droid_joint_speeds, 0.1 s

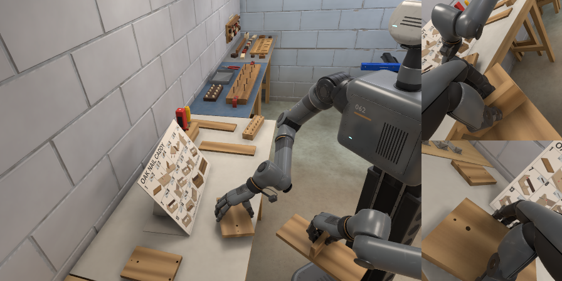R joints 1 44 -42 117 -13 -70 79, 500 -213 49, 16 -2 -99, 93 -33 16, 96, tips 17 -18 119, 30 111 121, 6 110 124, -18 109 120. L joints 47 75 -76 126 -95 29 151, 328 50 113, 2 -8 -100, -17 98 -8, 9, tips 17 -32 123, 25 -59 125, 6 -57 124, -13 -56 122. Torso joints 760. Base. Camera 833 415 892, -32 -76 -57, -89 44 -8

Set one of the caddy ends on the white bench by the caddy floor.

[-0.86, 0.86, 0.39, 0.35, -0.17, 1.14, 0.04, 0.00, 0.000, 0.000, 0.000, 0.000, 0.000, 0.000, 0.000, 0.000, 0.000, 0.000, 0.000, 0.000, -0.01, 0.00, 0.00, 0.00, -0.01, 0.00, 0.00, 1.00, 0.000, 0.000, 0.000, 0.000, 0.000, 0.000, 0.000, 0.000, 0.000, 0.000, 0.000, 0.000, 0.003, 0.000, 0.000, 0.00]
